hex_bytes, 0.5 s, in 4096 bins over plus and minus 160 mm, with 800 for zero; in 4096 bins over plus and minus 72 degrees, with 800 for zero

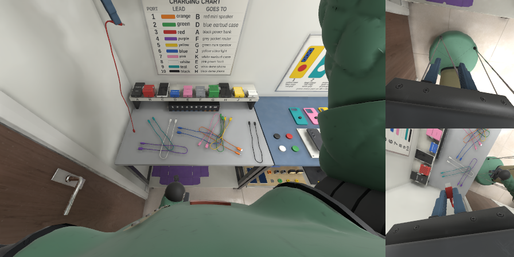R -244 145 528, 14 99 9, 59 -1 -81, 15. L -70 842 109, 2 100 -2, 99 -2 -11, 40. Base. Head -9 54. Camera 1551, 0 81 58, 100 0 0

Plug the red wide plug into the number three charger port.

4B76F8789800800800FFB7FF7FB8007FD801800A2F800800800800800
